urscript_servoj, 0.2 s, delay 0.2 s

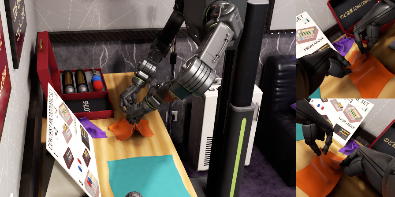R joints 19 21 -66 108 -2 -63 65, 389 54 71, -1 27 -96, 97 22 5, 0, tips 12 33 104, 21 41 105, 6 46 103, -9 36 47, -18 35 43. L joints 65 54 -121 121 -7 -44 112, 379 135 71, -2 -26 -96, -98 19 -3, 1, tips 14 -31 105, 21 -43 106, 6 -46 105, -8 -36 47, -18 -35 42. Torso joints 846. Base. Camera 615 1487 911, -18 -86 -47, -98 19 3
servoj([0.3242, 0.3590, -1.1495, 1.8810, -0.0296, -1.0945, 1.1408]) # right
rq_move(255) # right
set_thumb([0.012, 0.033, 0.104]) # right
set_index([0.021, 0.041, 0.105]) # right
set_middle([0.006, 0.046, 0.103]) # right
set_ring([-0.009, 0.036, 0.047]) # right
set_little([-0.018, 0.035, 0.043]) # right
servoj([1.1308, 0.9447, -2.1156, 2.1054, -0.1206, -0.7716, 1.9613]) # left
rq_move(253) # left
set_thumb([0.014, -0.031, 0.105]) # left
set_index([0.021, -0.043, 0.106]) # left
set_middle([0.006, -0.046, 0.105]) # left
set_ring([-0.008, -0.036, 0.047]) # left
set_little([-0.018, -0.035, 0.042]) # left
set_torso([0.846])
set_base([0.000, 0.000, 0.0000])

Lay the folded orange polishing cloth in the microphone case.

servoj([0.3797, 0.3704, -1.1032, 2.0270, 0.0624, -1.2549, 1.0963]) # right
set_thumb([0.016, 0.062, 0.089]) # right
set_index([0.015, 0.026, 0.097]) # right
set_middle([0.004, 0.036, 0.098]) # right
servoj([1.2827, 1.0003, -2.1217, 2.2486, 0.0578, -0.8196, 1.8554]) # left
rq_move(255) # left
set_thumb([0.017, -0.061, 0.090]) # left
set_index([0.014, -0.025, 0.097]) # left
set_middle([0.004, -0.032, 0.098]) # left
set_ring([-0.008, -0.037, 0.047]) # left
set_little([-0.018, -0.034, 0.043]) # left
set_base([0.000, 0.000, -0.0006])
